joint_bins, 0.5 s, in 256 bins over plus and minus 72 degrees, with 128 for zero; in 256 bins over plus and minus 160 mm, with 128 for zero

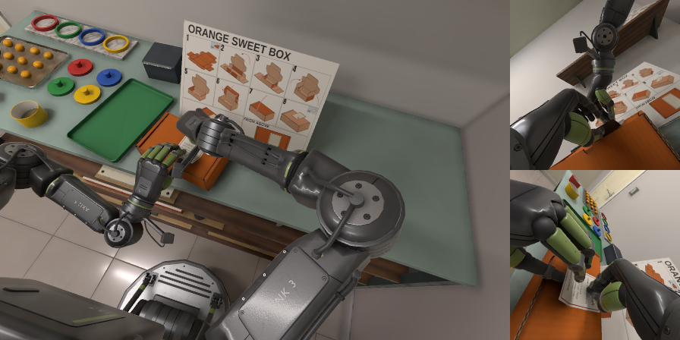R joints 112 30 -122 105 68 -23 25, 521 -19 946, 31 3 -95, 41 90 16, 0, tips 12 44 121, 23 49 125, 3 52 126, -12 51 122, -28 53 109. L joints 60 23 -108 122 -56 -99 96, 446 -4 960, 93 -15 -34, -34 5 -94, 18, tips 15 -29 125, 21 -63 126, 4 -62 125, -12 -63 122, -28 -65 110. Torso joints 381. Base. Camera 184 -249 1510, 46 7 -89, 28 -96 6

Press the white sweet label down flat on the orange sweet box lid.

127 128 128 128 127 128 128 0 128 128 128 128 128 128 128 127 127 128 128 128 128 128 128 119 130 132 133 120 129 121 44 128 127 128 128 128 128 128 128 128 128 128 128 128 128 128 129 128 128 128
